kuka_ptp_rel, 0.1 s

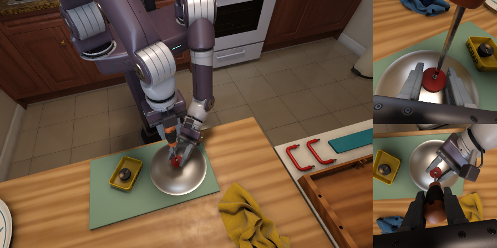R joints -11 22 26 89 0 43 17, 464 -109 241, 0 0 -100, 9 100 0, 32. L joints -23 39 76 49 137 47 12, 469 -108 69, 44 -74 -51, -86 -51 0, 40. Torso joints 768. Base. Camera 768 -190 693, -54 24 -81, 47 88 -5

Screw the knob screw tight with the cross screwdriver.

R: PTP_REL {A1 0.19, A2 0.19, A3 -0.09, A4 -0.24, A5 0.14, A6 0.25, A7 -12.65}
R: GRIP(0.0)
L: GRIP(30.2)
